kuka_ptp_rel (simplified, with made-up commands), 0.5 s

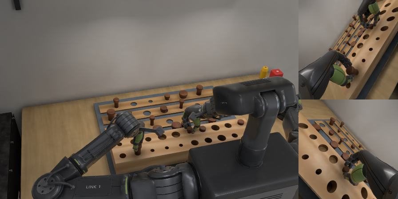R joints 76 31 -77 123 -134 88 -109, 440 -26 102, 4 3 -100, 96 28 5, 18, tips 15 30 124, 24 64 125, 6 62 125, -10 43 56, -22 41 51. L joints 54 70 -45 139 66 -76 38, 381 210 127, 3 1 -100, -90 44 -3, 27, tips 14 -25 124, 24 -67 126, 6 -67 125, -10 -43 56, -22 -42 51. Torso joints 400. Base. Camera -486 434 1035, 76 -23 -61, -27 -96 3

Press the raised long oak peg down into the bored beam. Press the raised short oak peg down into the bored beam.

R: PTP_REL {A1 2.76, A2 -2.50, A3 0.80, A4 -4.90, A5 2.42, A6 0.21, A7 -3.12}
R: GRIP(24.9)
R: SET_thumb({thumb_x -0.2, thumb_y -4.8, thumb_z 0.2})
R: SET_index({index_x 0.1, index_y 1.1, index_z 0.1})
R: SET_middle({middle_x 0.0, middle_y 3.6, middle_z 0.2})
R: SET_ring({ring_x 0.2, ring_y -1.5, ring_z 5.7})
R: SET_little({little_x -0.4, little_y -2.0, little_z 4.9})
L: PTP_REL {A1 4.77, A2 -5.52, A3 -1.26, A4 -4.92, A5 0.60, A6 -2.67, A7 -0.85}
L: GRIP(42.6)
L: SET_thumb({thumb_x 1.0, thumb_y 7.1, thumb_z 0.2})
L: SET_index({index_x 0.2, index_y -7.4, index_z 0.8})
L: SET_middle({middle_x 0.0, middle_y -7.1, middle_z 0.4})
L: SET_ring({ring_x 0.3, ring_y 1.7, ring_z 8.2})
L: SET_little({little_x 0.5, little_y 2.3, little_z 5.3})
SET_torso({t1 1.9})
